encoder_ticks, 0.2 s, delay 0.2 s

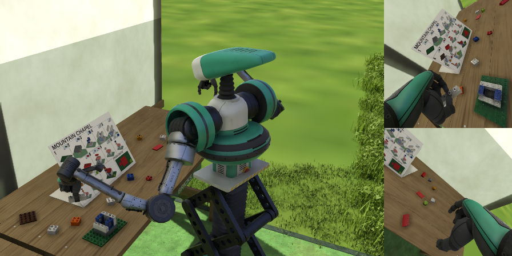R joints 23 60 13 117 75 -94 0, 440 -349 1093, 0 0 -100, 92 39 0, 49, tips 15 3 124, 15 91 125, 7 44 74, -10 40 66, -22 39 59. L joints -19 36 65 105 77 -100 -51, 262 560 951, 0 0 -100, -91 41 0, 4, tips 18 -33 107, 18 -59 108, 6 -45 63, -11 -43 56, -22 -42 51. Torso joints 284. Base. Camera -830 1089 1798, 62 -65 -43, -71 -70 3
2310,2726,2197,3383,2898,980,2047,49,15,3,124,15,91,125,7,44,74,-10,40,66,-22,39,59,1834,2462,2784,3247,2922,912,1462,4,18,-33,107,18,-59,108,6,-45,63,-11,-43,56,-22,-42,51,284,0,0,2048

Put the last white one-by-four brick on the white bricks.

2311,2726,2196,3383,2898,981,2047,49,15,4,125,15,91,125,7,44,74,-10,40,66,-21,38,59,1661,2516,2723,3207,3105,913,1144,0,18,-40,103,20,-50,104,6,-44,64,-11,-43,56,-22,-42,51,284,0,0,2048
